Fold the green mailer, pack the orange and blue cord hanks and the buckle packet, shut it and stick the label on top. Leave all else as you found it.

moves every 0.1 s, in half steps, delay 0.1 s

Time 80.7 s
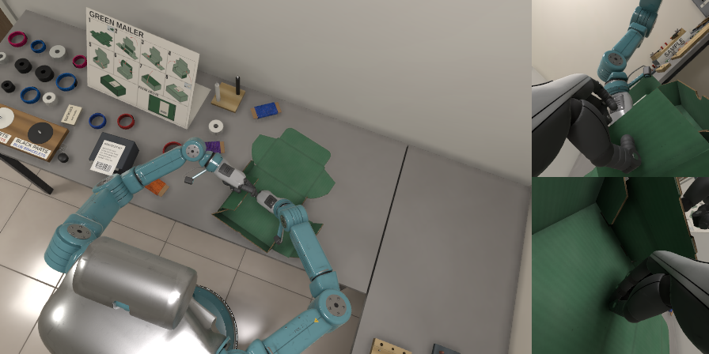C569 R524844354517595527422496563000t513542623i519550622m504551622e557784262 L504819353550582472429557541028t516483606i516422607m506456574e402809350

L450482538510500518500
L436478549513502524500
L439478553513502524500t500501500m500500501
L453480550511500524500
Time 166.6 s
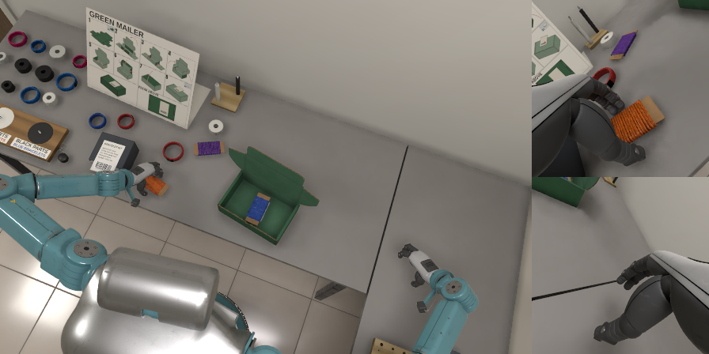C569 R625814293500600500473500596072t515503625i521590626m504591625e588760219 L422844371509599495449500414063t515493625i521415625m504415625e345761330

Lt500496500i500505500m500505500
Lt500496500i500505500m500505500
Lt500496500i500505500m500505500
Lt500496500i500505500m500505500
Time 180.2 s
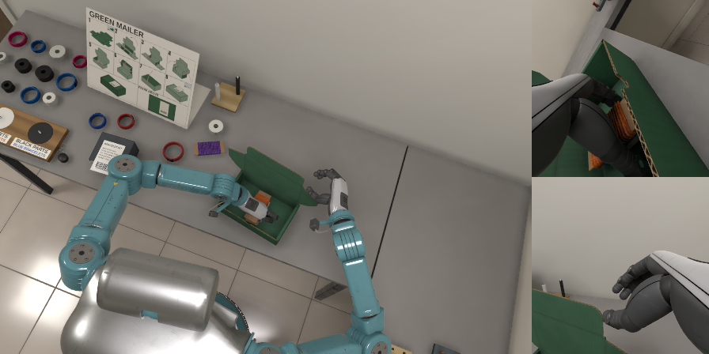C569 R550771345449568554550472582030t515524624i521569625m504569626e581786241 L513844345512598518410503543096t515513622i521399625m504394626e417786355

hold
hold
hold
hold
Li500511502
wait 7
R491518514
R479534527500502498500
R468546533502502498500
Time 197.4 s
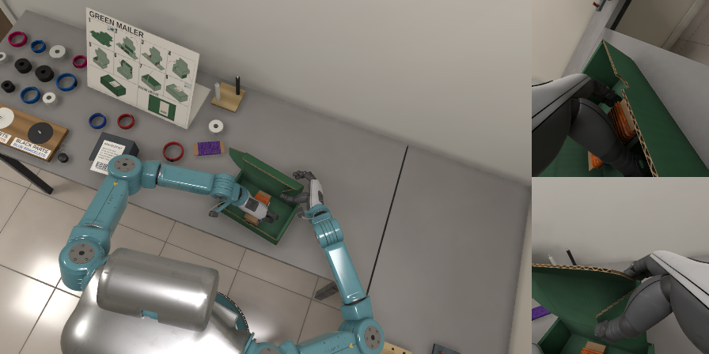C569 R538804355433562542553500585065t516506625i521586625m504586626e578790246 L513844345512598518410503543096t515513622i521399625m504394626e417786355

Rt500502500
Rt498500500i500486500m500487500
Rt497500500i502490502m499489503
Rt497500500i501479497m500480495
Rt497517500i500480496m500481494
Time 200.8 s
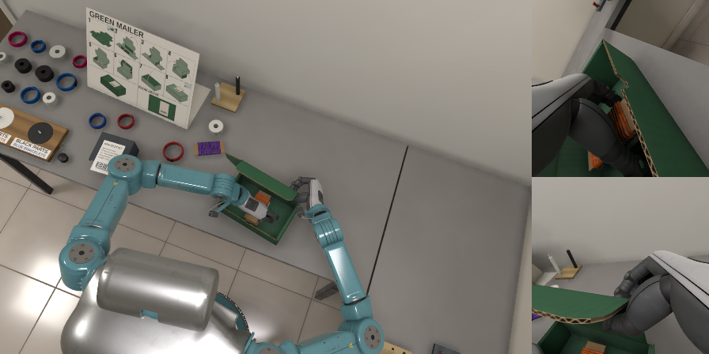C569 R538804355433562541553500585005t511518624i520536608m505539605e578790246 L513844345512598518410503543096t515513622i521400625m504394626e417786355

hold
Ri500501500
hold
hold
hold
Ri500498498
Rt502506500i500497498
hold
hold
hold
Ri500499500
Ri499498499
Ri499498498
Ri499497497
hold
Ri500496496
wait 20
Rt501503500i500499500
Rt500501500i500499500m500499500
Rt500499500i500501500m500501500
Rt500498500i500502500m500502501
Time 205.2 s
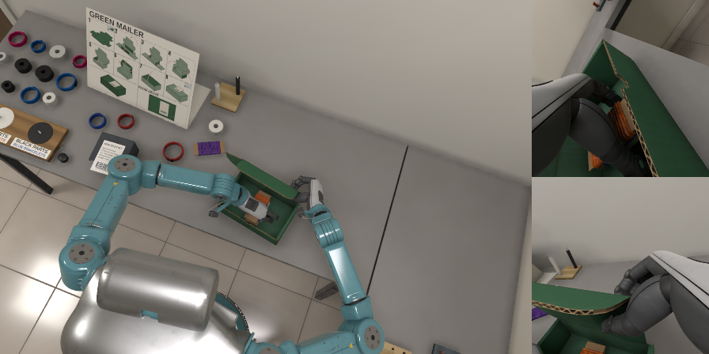C569 R538804355433562542553500585012t510514625i520539609m505542607e578790246 L513844345512598518410503543096t515513622i521400625m504394626e417786355

Rt505508500i502537514m499519513
R500502502t504509500i502521508m499513508
R504502497t504508500i501505503m499511506
R512500487i500496500
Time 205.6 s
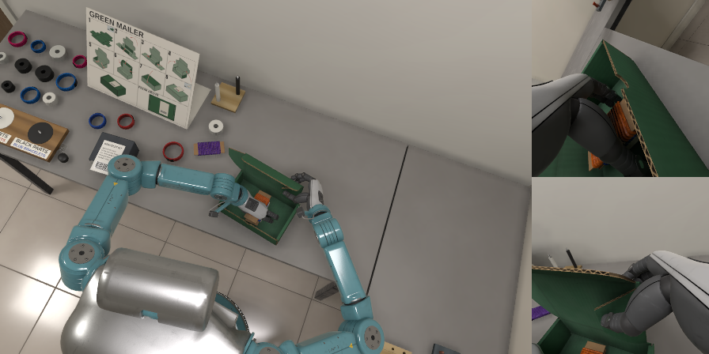C569 R538804355433562542553500585034t515520624i521575625m504564622e578790246 L513844345512598518410503543096t515513622i521400625m504394626e417786355

R520498480t502504500m500504502
R527498472498498500500m500502501
R533498469498496498500t500501500
R540496466497494496500t499500500
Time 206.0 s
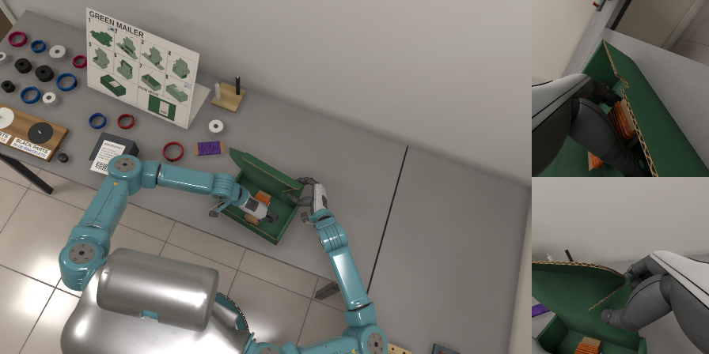C569 R541804351433562541552500585031t517525624i521572626m504570625e580788241 L513844345512598518410503543096t515513622i521400625m504394626e417786355

R540494466497494494500t498497500
R538494466497494494500
R528496476497496496500
hold
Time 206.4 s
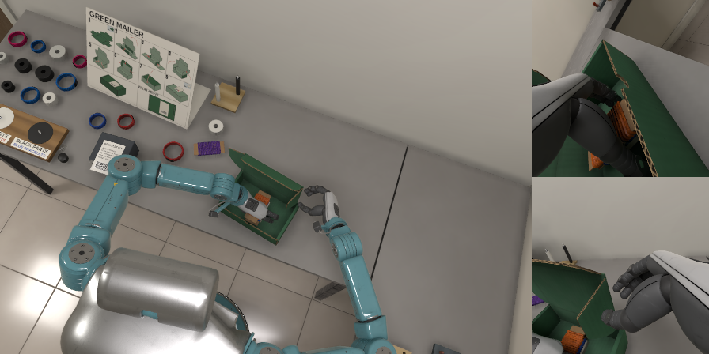C569 R549803343434565537549500587033t516524624i521571626m504571625e583783233 L513844345512598518410503543096t515513622i521400625m504394626e417786355

R504500499t499499500
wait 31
Li501511502
hold
hold
hold
hold
hold
hold
R499504496501494496500t500495500i500505500m500505500 L490506500t501485504i501510502m500505500
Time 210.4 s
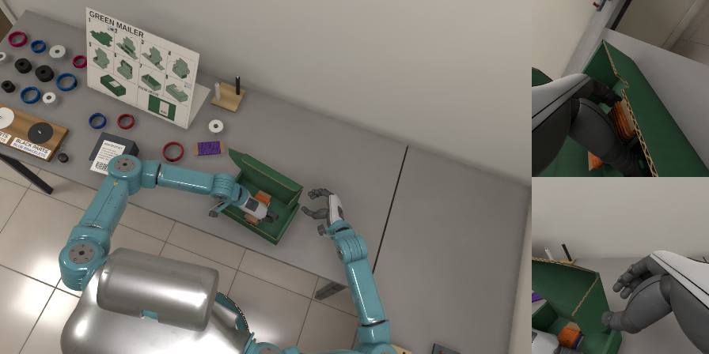C569 R550802341434566537548500588034t515522624i521571626m504571625e584782231 L513844345512598518410503543096t515513622i521400625m504394626e417786355

R497504486500488490500t500489500i500510500m500511500 L487480498t500480503i500512500m500510499
R493502475500480482500t500485500i500515500m500516500 L485442495m500511500
R490498467501474475500t500482500i500517500m500517500 L486406493i500506499m500511500
R489500463501472475500t500482500i500518500m500518500e507476486 L481398496498500500500t500499499i500501499m500511500
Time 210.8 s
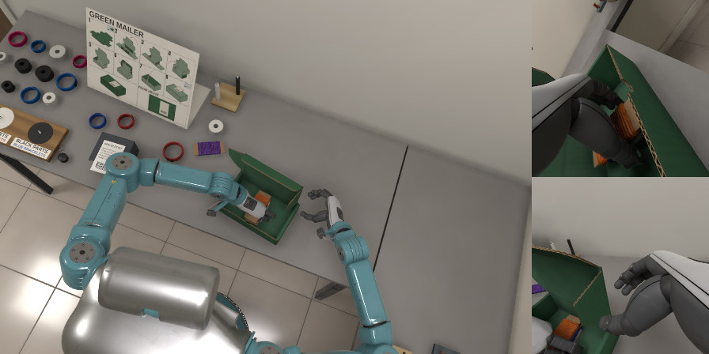C569 R550803339436570532541496591053t515513624i521581626m504581625e584781230 L511839345511598518410502543073t515496625i521411626m504403625e414784357

R489502463499472476500t500482499i500518499m500518500 L476404501494496501500t500499500i500502500m500505500e475446517
R489504463499472474500t500486498i500513498m500514499 L464424513488490502500i500501500m500504500
R486502462501470473500m500508500 L454446525482484503500t500487500i500510500m500504500
R487504464501470475500 L446470537476480505500t499500500i500501500m500502500
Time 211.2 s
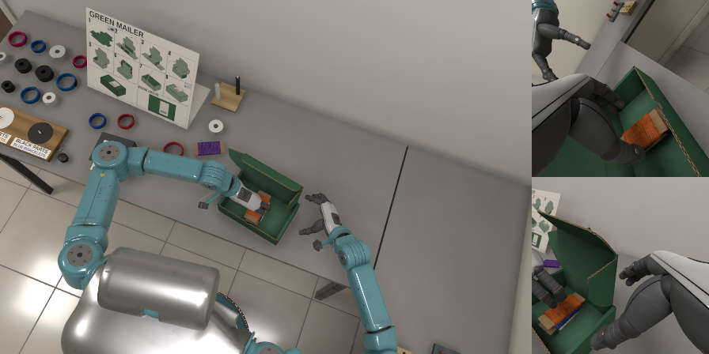C569 R548803330445581520520490597096t515492624i521604625m504603626e585776227 L506819345510598514408503540065t515493625i521414625m504412625e409774360

R489502463499472476500i500503499 L444482546473476505500t500502500i500498500
R486502462499472474500 L442488548473474505500i500495500
R487502464501472473500 L440488546472474503500
R484504469501472475500 L440490546472474503500
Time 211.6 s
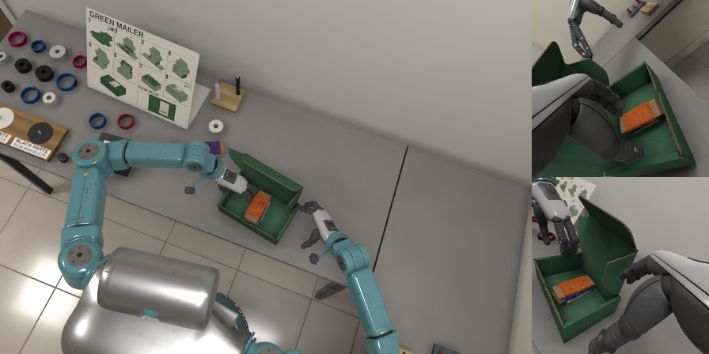C569 R546804322459590510498488599096t515488623i521603625m504606626e586773224 L494814353506600498403506523062t515491625i521414626m504414625e397772360

R479504476501472475500 L440490546473474505500
R468506492503472475500 L440488548473476505500
R457508508505470475500 L440490546473476505500
R448508525508472476500 L440490546473474505500e459488490
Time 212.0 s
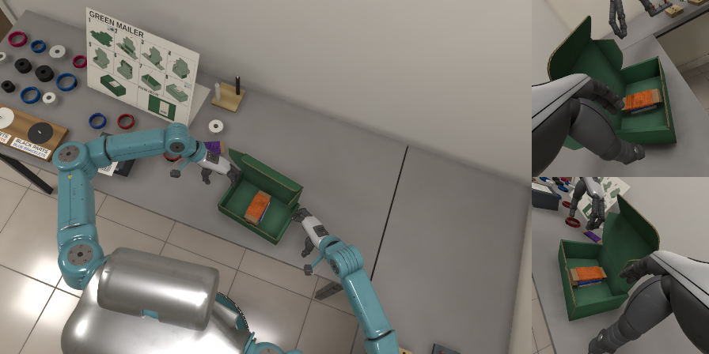C569 R542805317475597505475489596096t515488623i521604625m504606626e586773225 L481811362505598478400506504063t515492625i521414626m504414625e386771358

R441508534509472476500 L444490548473474505500e466488490
R440508538511472475500 L456490547474474501500e476494492
R440510538509472476500 L472494546475474499500
R440512538510472478500 L493498546476472494500
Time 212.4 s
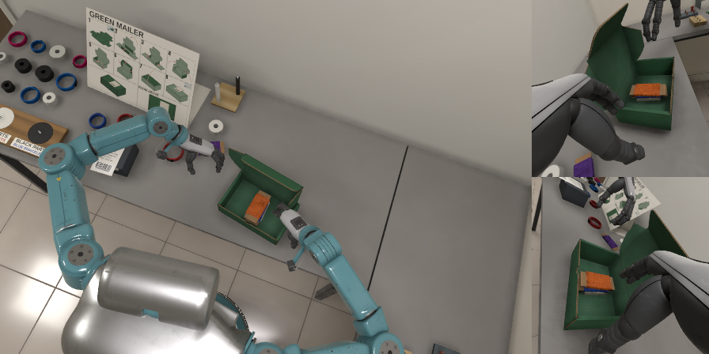C569 R531807323492599508454489588096t515488623i521604625m504606626e585777239 L470809371508591461401502484063t515492625i521414626m504414625e379769355

R440512538510472478500 L507500547476472492500
R445520539510474480500 L514500548478472490500
R451532542509478482500 L516500550480470490500
R462556546506482487500 L514500552480470490500
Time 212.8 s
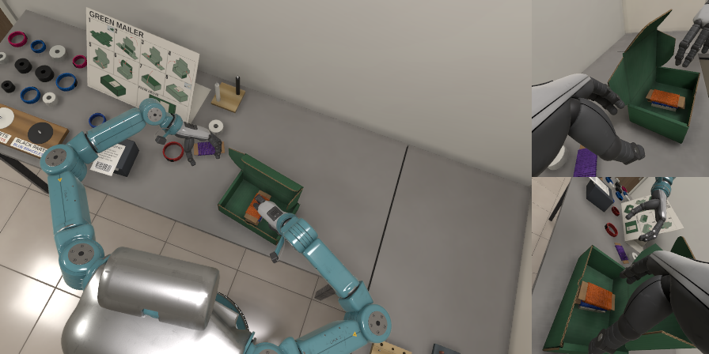C569 R519810332506599514436493576096t515488623i521604625m504606626e579780255 L471808380522583448407502464063t515492625i521414626m504414625e380771356

R473578550504488491500e466530535 L515500554478472490500
R485594548502492498500e468536523 L517502556478472490500
R492598540e470540514 L523504555480470492500
R497596525500498500500e476540503 L543508553484470491500
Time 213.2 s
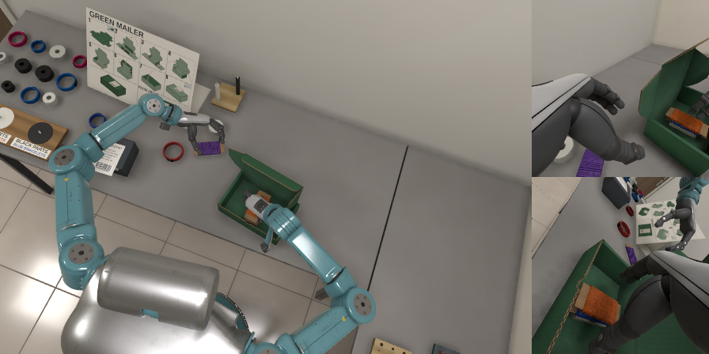C569 R513825342511598517428496569096t515488623i521604625m504606626e572786264 L474807392539571442416501445063t515492625i521414626m504414625e385774356

R500586510 L561510551488472490500
R500564500 L563510541492478491500
R502544498 L551508529495484495500
R500532500 L527504515
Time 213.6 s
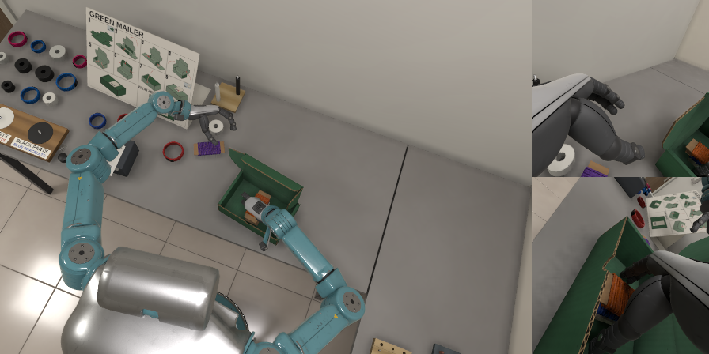C569 R512842345511598517427496569096t515488623i521604625m504606626e568794264 L486809402554562444428500430063t515492625i521414625m504414625e395777358

R500528500
R504530497
Rt502503501
Rt503504502
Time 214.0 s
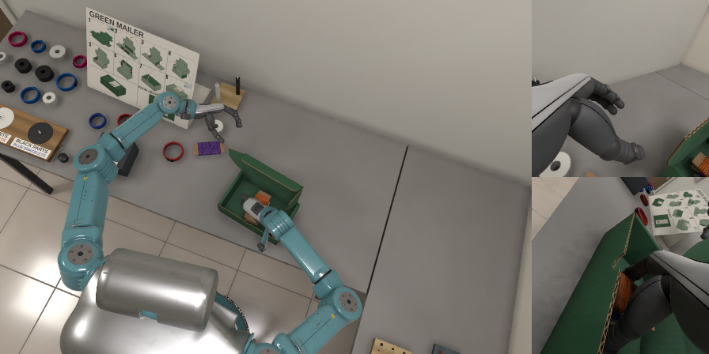C569 R512845346512598517427497569096t513485622i521604625m504606626e566795264 L489809404557561445431500428063t515492625i521414626m504414625e399777359

hold
Rt504505502i500502499m501501500 L502502502
Ri500503499
Rt505506502
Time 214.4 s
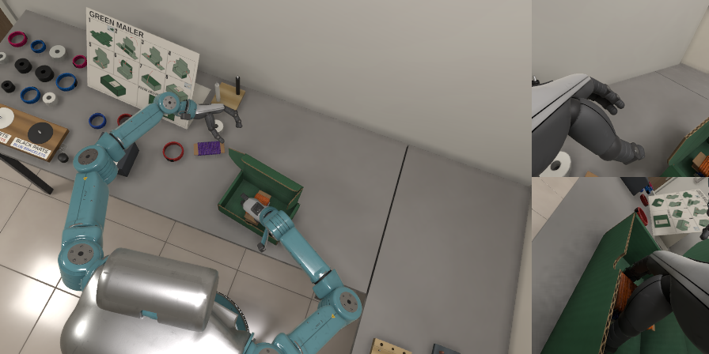C569 R512845346512598518427496569096t513485622i521604625m504606625e567795264 L489809404557562446431500428063t515492625i521414626m504414625e398778359

Rt505507502 L505502503
hold
Rt505508503 L503502504
R506526497501500504500
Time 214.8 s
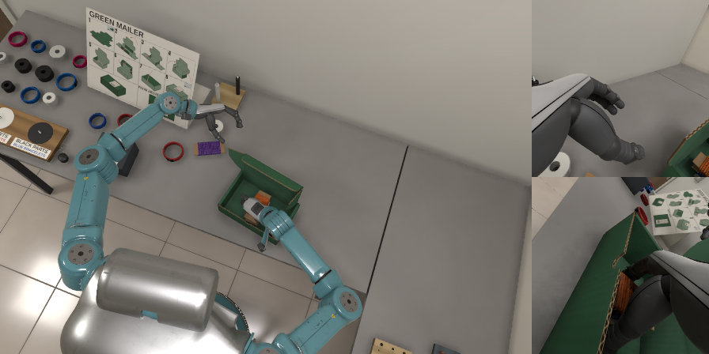C569 R512845346513598517427497569096t514485622i521607624m504606625e567795264 L490810404557562445431500428063t515492625i521414626m504414625e399778359

Rt506509503
Ri501500500m500501500
L511502496
Rt506510503 L526504485
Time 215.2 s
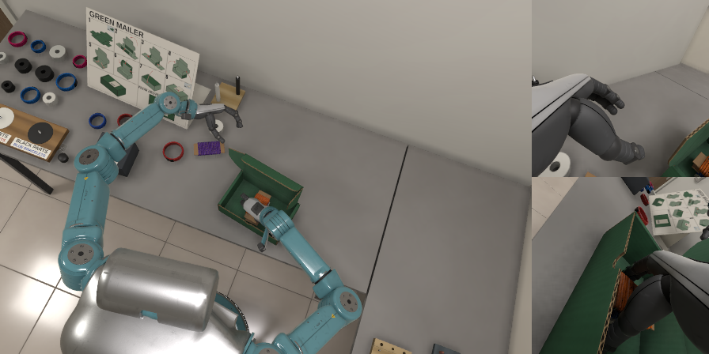C569 R512845346513598518427497569096t514485622i521607624m505606625e567795264 L489810404557562446431500428063t515492625i521414626m504414625e399778359

L536506466
Rt506511503i500499500 L535508450e484498499
L522508445500498500500
Rt506510502m499500500 L498508447500496500500
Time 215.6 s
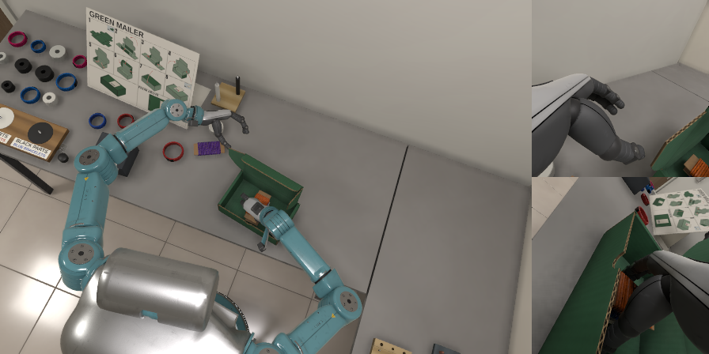C569 R512845346513598517427497569096t515486622i522607624m505607625e566795264 L495811397557562446431500428063t515492625i521414626m504414625e398778358

Ri500498501 L483512446500492500500
Rt506509502 L481514443500490500500
Rt506508502m499499501 L492508440498488500500t500502499
Rt506507501 L507496444498486500500
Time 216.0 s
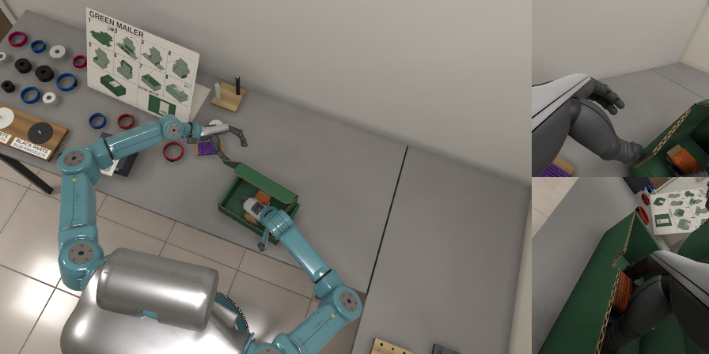C569 R512845346513598517427498569096t515486622i522607624m504608625e567795264 L493812385560562449435501424061t515490625i521414625m504414625e386777356

Rt506506501i499497501 L525482452500484500500t501505500
L542470463500486500500t502506500
Rm500498501 L557466477498488498500t503505500e534478516
Ri500497501 L566470491498490498500
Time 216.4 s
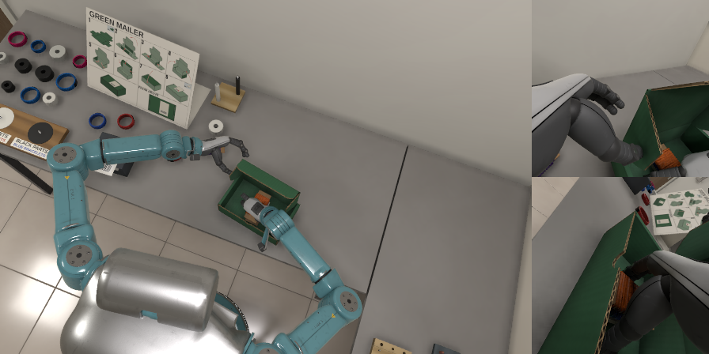C569 R512845346513598517427498568096t515486622i521606624m504607625e567795264 L497809375565562456443501418063t513492624i521414625m504414625e383770357

L560480496498492500500t504501500
L546490493
Rm500498500 L529498492500498500500
Lt503498501
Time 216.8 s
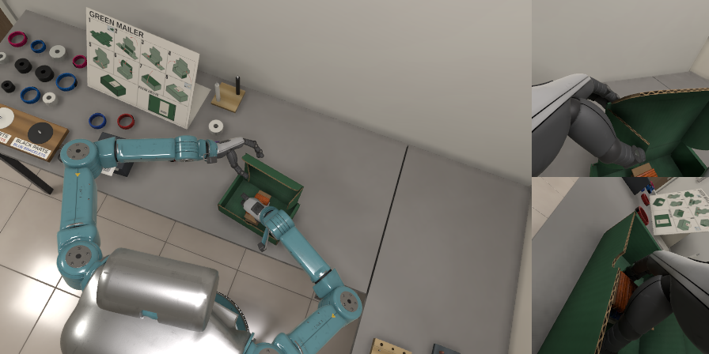C569 R512845346513598517427498568096t515485621i521605624m504607626e567795264 L509804373567562458447500415067t515496624i521414625m504414625e392770359

Rm500497500 L504504501
Lt502497501
Lt501497500
Ri501499500
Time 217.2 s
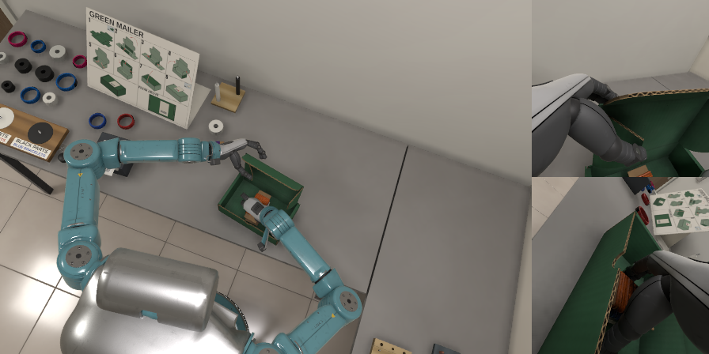C569 R512845346513598517427498568096t515485621i521605624m504607625e567795264 L510804372567561458447500415066t517495625i521414625m504414625e393771360

Lt500497500
hold
Ri501498500 Lt498500500i500506500m500506500
Ri500497501 Lt497500500i500515501m500514501
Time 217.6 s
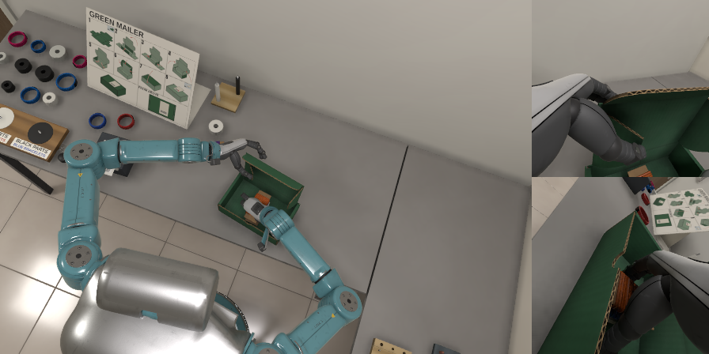C569 R512845346513598517427498569096t515485621i521606624m504607625e567795264 L510804372567561459447500415064t517493625i521414626m504414625e393771359

Ri500495501m501497501 Lt496500500i502514501m500516500
Ri500493502 Lt497491499i501520496m500519494
Ri500492502 Lt495481499i500520495m501519493
Ri500491503 Lt494482499i499520494m501518492
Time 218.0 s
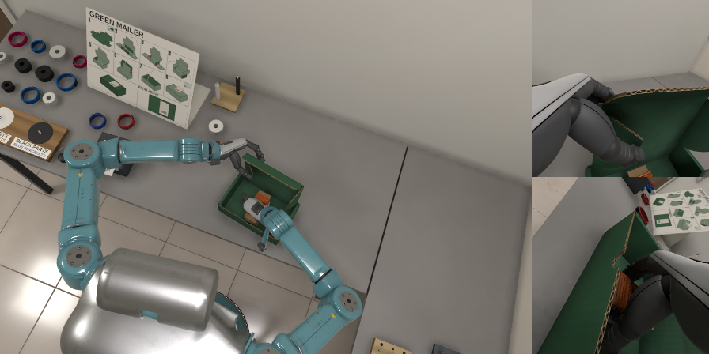C569 R512845346513598517427497569096t515485621i521605624m504606625e567795264 L510804372567561459447500415047t513493624i522430626m504431625e393771359

Ri500490503 Lt494487499i498518492m501517490
Ri500489503 Li498518491m501516489
Ri500488503 Lt501496500i498517490m501515488
Ri500488503m500499500 Lt506497500i499516488m501513487
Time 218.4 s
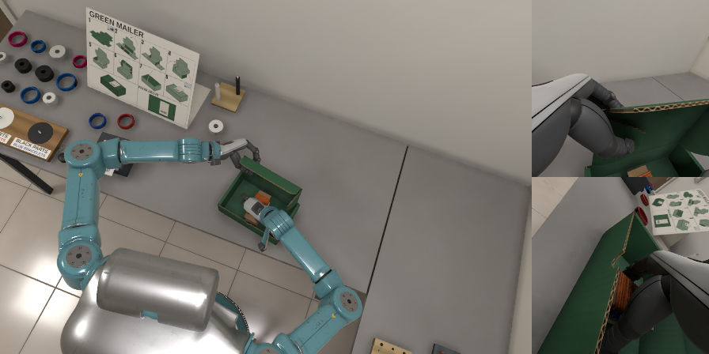C569 R512844346513598518427497568096t515485621i521603625m505605626e567795264 L510805372567562459447500415011t507479624i521453617m505452613e394771360

Ri500488503 Lt510498500i498515487m501512486
Rm499501500 Lt513497501i499513487m498511486
Ri500488502m499502500
hold
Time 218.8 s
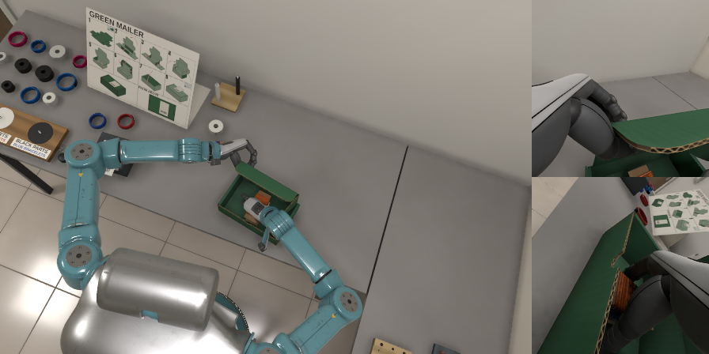C569 R512844346512598518427497568096t515484621i521602626m504604626e567795264 L510805372567562459447500415004t510485625i519468607m505464601e394771359

Ri500489502
Lt506490500i501494503m501495509
Ri500489502 Lt505489500i501490505m501492511
L502498500i501490504m501489513
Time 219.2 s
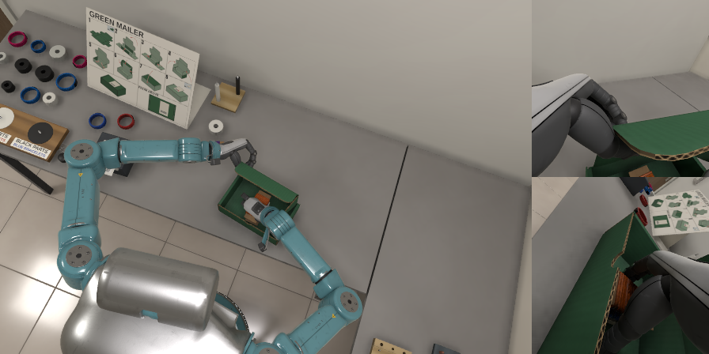C569 R512844346512598518427496568096t515484621i521601625m504606626e567795264 L510805372567562459447500415005t515486626i520467606m505464602e393771360

Lt504493499i501490503m499490510
Ri501490502 Lt505496499i500496501m500497504
Li500503499m500505496
hold
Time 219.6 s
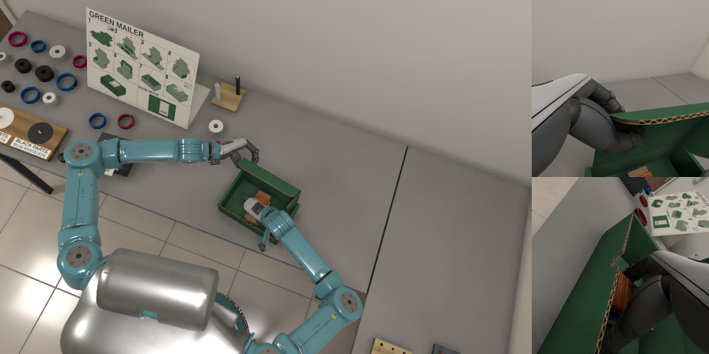C569 R512844346512598518427496568096t515484621i520600626m504606626e567795264 L510804372567562459447500415008t519479625i520456610m505454614e393771360

hold
Lt492496499i498510496m501509490
Lt487494499m501511487
Rt505508502 Lt486493498i497509497m502512486
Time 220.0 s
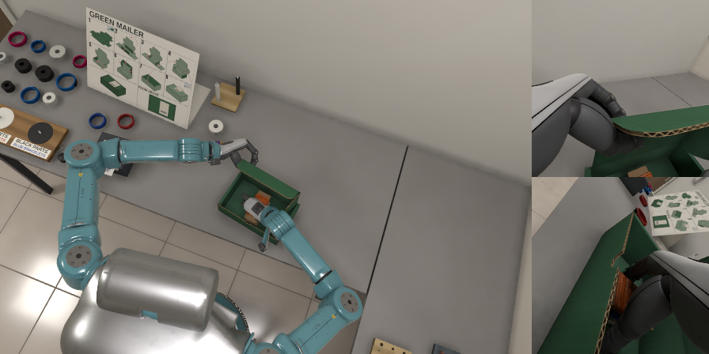C569 R512844346512598518427496568096t515484621i521600626m504606626e567795264 L510804372567561458447500415006t517482625i520463609m505460608e393771360

Ri501490502 Lt487490497i497509494m502511486
Lt491489497i499506494
Rt504508501 Lt495489498i501502495m501507492
hold
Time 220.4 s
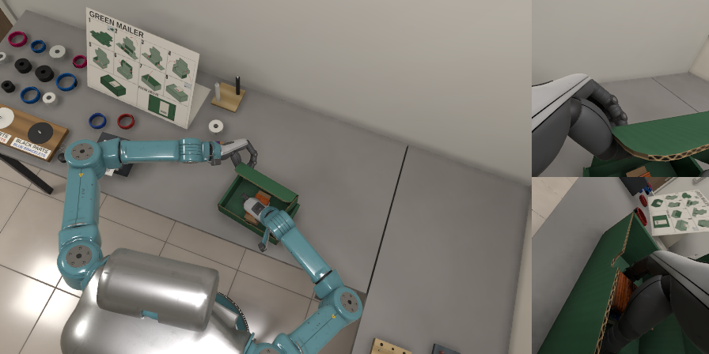C569 R512844346512598518427496568096t515485621i521600626m504606626e567795264 L511804372567561458447500415003t504485624i518469606m506466601e394771360

Rt504508502
Lt515492501i501492505m499494508
Lt520492501i501488508m499491511
Rt504509502 Lt518492501i501488508m499488512
Lt514495500i500498502m501492508
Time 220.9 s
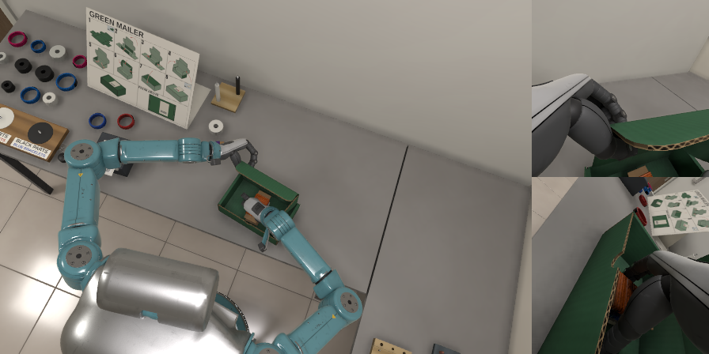C569 R512844346512598518427496569096t515484621i521599626m504606626e567795264 L510805372567562459447500415006t513483625i520463608m505461607e393771360

Lt510498499i499507496m500500501
Lt506498499i498512493m500506494
Rt505509502i502490502
Lt494496499i499505496m500505495
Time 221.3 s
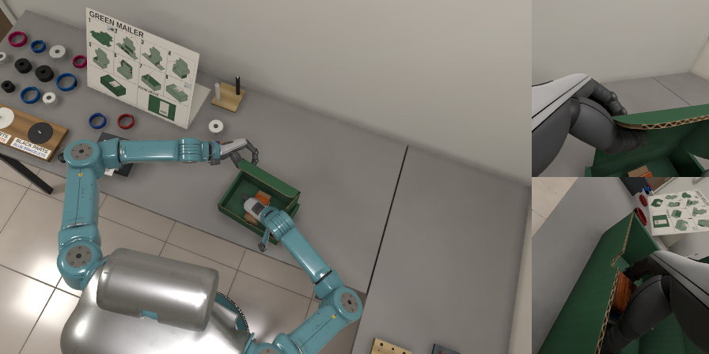C569 R512844346512598518427496569096t515485621i521600626m504606626e567795264 L510805372567562459447500415008t526482625i520461611m505456612e393771360

Rt504510502 Lt497497500i500500499m500499502
Ri501490502 Lt501498500i501497501m500496505
Rt504510503 Lt503500500i501497501m500495505
Lt503501500i501497501m500495503
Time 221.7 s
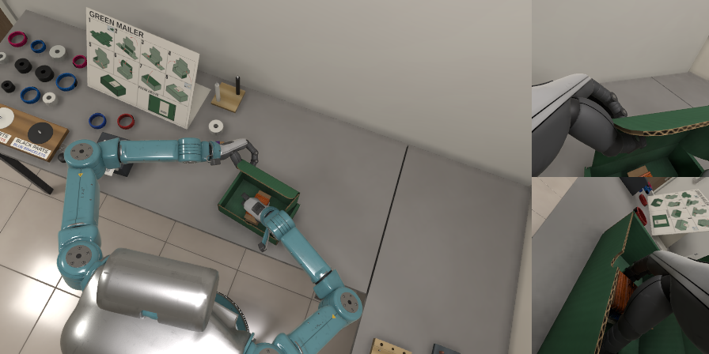C569 R512844346512598518427496569096t515485621i521600626m504606626e567795264 L510804372567561458447500415008t524483625i520461610m505458610e394771360

Lt502502500i500498501m500496502
Lt498501500i501492505m501489505
Lt496500500i500486508m501488506
Rt504510502 Lt496499499i500485507
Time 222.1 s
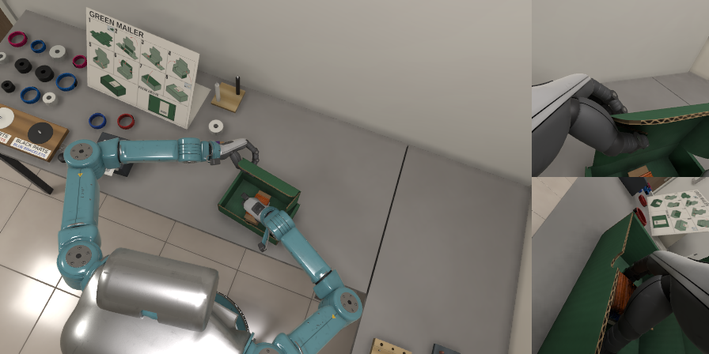C569 R512844346512598518427496569096t515484621i521599626m504606626e567795264 L510804372567562459447500415016t525485625i521456613m505451615e393771360

Lt497499500i499489505
Lt498499499i501500500m500498500
Rt504508502 Li501505499
Rt504508502 L501502504t499498500i501506498
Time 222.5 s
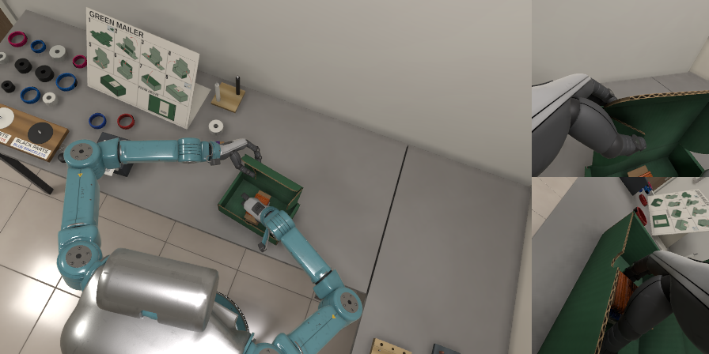C569 R512844346512598518428496569096t515485621i521600626m504606626e567795264 L510804372567561459447500415028t521485625i521442620m506442619e393771359

L491502506t500498500
L479500506
L467498509i499502498
L462496512500502502500t501498500
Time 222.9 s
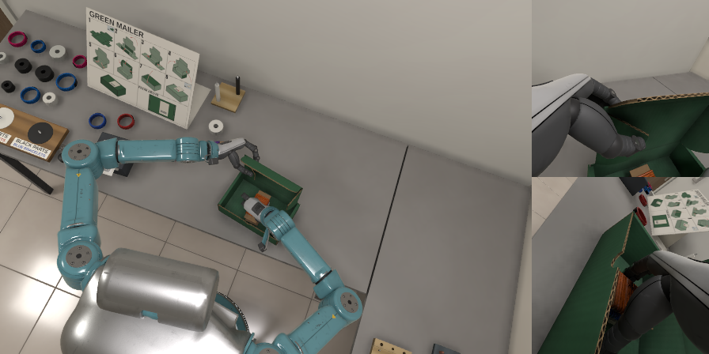C569 R512844346512598518427496569096t515485621i521600626m504606626e567795264 L508804372567562459448500415026t521485625i522446619m506441619e391771359

L454496517503504504500i499503498
Rt504508502 L449496520503506506500
L449496520503506506500t501499500e464472493
L457496519503506504500
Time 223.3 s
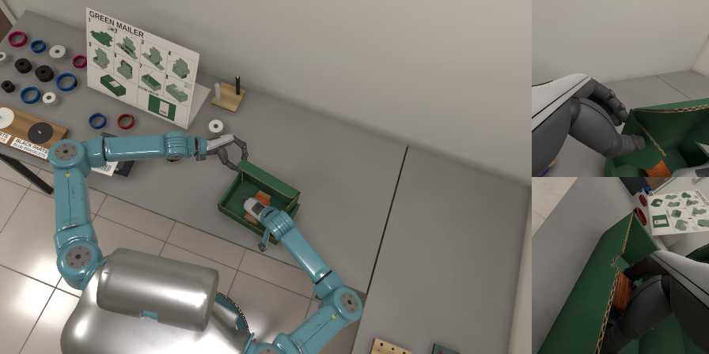C569 R512844346512598518427496569096t515485621i521600626m504606626e567795264 L498803375565564458446500416024t521483625i521448618m506441619e384767358

L474498513501504504500t498498500i501493504m499495503
L491500506t496496500i500486507m499492505
Lt495496500i500485507m499491505
Lt496497500i499488504m499493503
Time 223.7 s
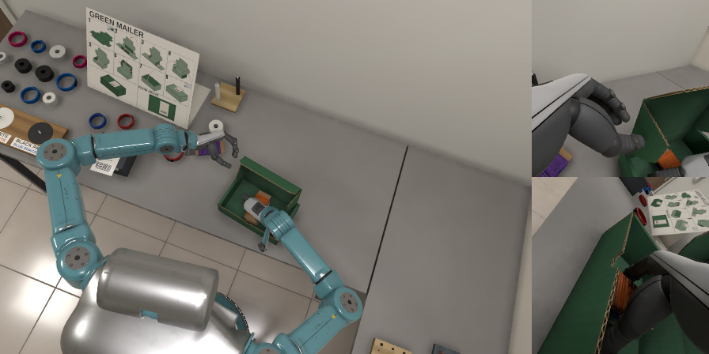C569 R512844346512598518427496569096t515485621i521599626m504606626e567795264 L492802377562566457443500418027t520482625i522442621m505437622e379764357

Lt497498500
Li500496501m499497501
hold
Li500498500
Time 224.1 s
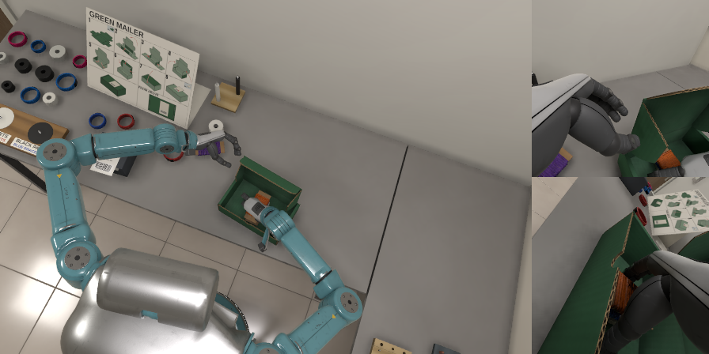C569 R512844346512598518427496569096t515485621i521599626m504606626e567795264 L492802377562566457443500418034t516478625i521430626m504429625e379764357

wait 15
Ri500490502
hold
Rt504507501
hold
hold
Rt505508502i501490502
hold
hold
Rt505509502
hold
hold
hold
hold
Ri501491502
hold
Ri502491502
hold
Rt504509502
hold
hold
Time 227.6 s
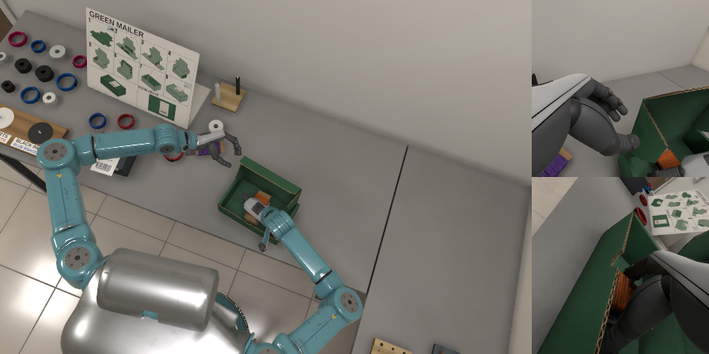C569 R512844346512598518427496569096t515485621i521600626m504606626e567795264 L492802377562566457443500418034t516478625i521429625m504429625e379764357

Ri501492501
hold
R501526494
R500516492t504510503
R498500490i501491502
R495476487i501490502
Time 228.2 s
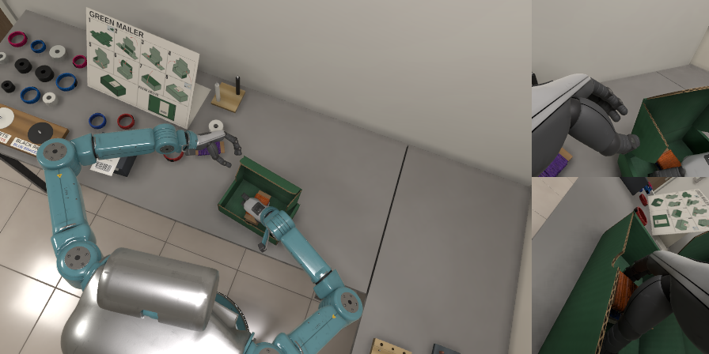C569 R512844346512598518427496569096t515486621i521600625m504606626e567795264 L492803377562566457443500418034t516478625i521429625m504429625e379764357

R493456487i501492502
R494452491t499497500i500507499
R496464493t497494499i499513497
Rt497494499i499513497
